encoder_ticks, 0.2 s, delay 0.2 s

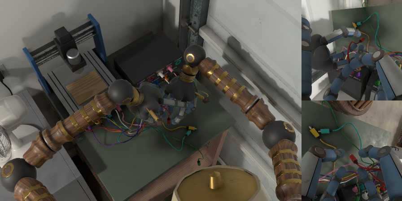R joints 18 64 -65 69 88 -105 -42, 700 3 962, -41 32 -85, 6 94 33, 51, tips 0 -35 179, 36 0 179, 0 35 179, -35 0 180. L joints 47 73 -79 116 76 -76 50, 686 60 1077, 26 -45 -86, -91 17 -37, 0, tips 0 8 162, 127 0 173, 0 -7 162, -127 0 173. Torso joints 354. Base. Camera 4 114 2301, 50 -2 -87, -9 -100 -3
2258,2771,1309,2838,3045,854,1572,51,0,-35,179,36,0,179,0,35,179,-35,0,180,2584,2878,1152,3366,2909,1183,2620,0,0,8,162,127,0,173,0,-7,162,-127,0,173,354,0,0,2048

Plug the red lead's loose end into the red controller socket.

2225,2774,1296,2808,3031,851,1539,27,0,-23,179,23,0,178,0,22,178,-21,0,179,2584,2878,1152,3366,2909,1183,2620,0,0,1,157,129,0,171,0,4,153,-129,0,171,355,0,0,2048
